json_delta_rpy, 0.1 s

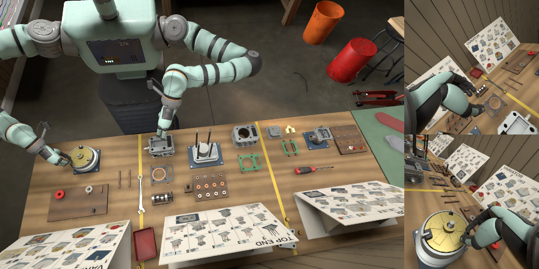R 406 -273 94, -9 28 -95, 87 48 6, 5, tips 16 26 104, 15 49 105, 6 38 52. L 406 134 279, -5 -26 -97, -98 17 0, 30, tips 13 -18 105, 18 -61 105, 4 -60 105. Base. Camera 775 202 965, -43 10 -89, 14 99 5

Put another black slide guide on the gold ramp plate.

{"right": {"position": {"x": -0.1, "y": -1.4, "z": -2.0}, "rotation": {"roll": 0.4, "pitch": -0.3, "yaw": 0.4}, "grip": 0.00}}
